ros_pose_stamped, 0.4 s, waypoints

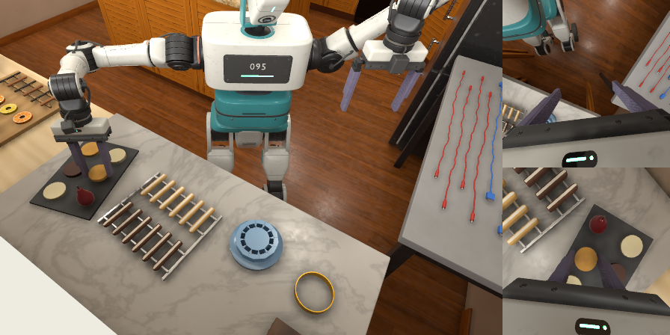R 378 -473 918, 24 1 -97, 4 -100 0, 56. L 338 283 1136, 0 0 -100, 0 100 0, 128. Base. Camera 936 -85 1618, -63 7 -77, 5 100 5
right_pose: {position: {x: 0.3777, y: -0.4730, z: 0.9185}, orientation: {x: -0.992, y: -0.020, z: -0.122, w: 0.003}}
right_gripper: {position: 0.0555}
left_pose: {position: {x: 0.3377, y: 0.2826, z: 1.1363}, orientation: {x: 0.000, y: 1.000, z: 0.000, w: 0.000}}
left_gripper: {position: 0.1280}
base: {forward: 0.0000, left: 0.0000, turn_left: 0.000}

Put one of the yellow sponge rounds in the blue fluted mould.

right_pose: {position: {x: 0.3812, y: -0.4649, z: 0.9306}, orientation: {x: -0.992, y: -0.025, z: -0.121, w: 0.003}}
right_gripper: {position: 0.0553}
base: {forward: 0.0004, left: 0.0001, turn_left: 0.000}
